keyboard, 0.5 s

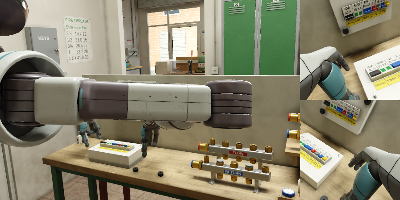R -29 444 1182, -14 98 11, 30 -6 95, 91, tips 21 6 153, 34 116 155, 9 117 155. L -321 457 1375, 27 96 -5, -47 9 -88, 50, tips 21 -10 153, 22 -106 155, 9 -54 93. Base. Camera 1421, -1 19 98, 100 5 0

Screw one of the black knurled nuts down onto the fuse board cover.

R> d36 f33 s68 k4 q15 l7 x34 thumb 0 13 0 index 0 -17 1 middle 0 -17 0
